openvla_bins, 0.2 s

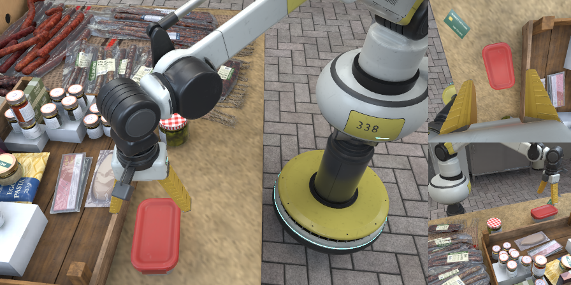R -124 129 715, 0 68 73, -100 2 -2, 110. Camera 769, 0 -68 -73

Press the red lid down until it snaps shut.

128 127 127 128 128 128 254
